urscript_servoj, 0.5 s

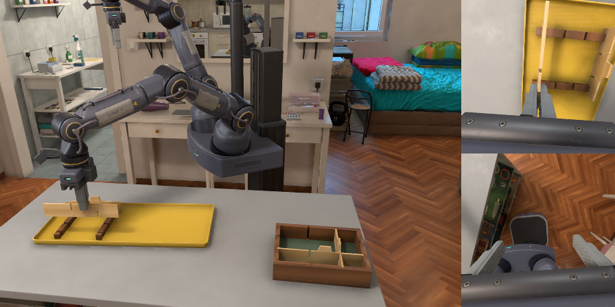R joints -23 19 11 56 -22 115 25, 420 -149 464, 0 0 -100, 0 -100 0, 110. L joints 18 54 -7 40 -13 78 -44, 609 457 110, 0 0 -100, -41 -91 0, 3. Torso joints 529. Base. Camera 551 1450 634, -32 -86 -38, -93 36 -2
servoj([-0.3979, 0.3335, 0.1887, 0.9710, -0.3909, 2.0117, 0.4440]) # right
rq_move(0) # right
servoj([0.3171, 0.9430, -0.1284, 0.7038, -0.2289, 1.3674, -0.7714]) # left
rq_move(248) # left
set_torso([0.529])
set_base([0.000, 0.000, 0.0000])

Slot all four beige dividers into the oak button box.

servoj([-0.3974, 0.3347, 0.1885, 0.9700, -0.3911, 2.0115, 0.4432]) # right
servoj([0.4485, 0.6440, -0.1352, 1.1016, -0.2315, 1.2261, -0.9239]) # left
rq_move(254) # left
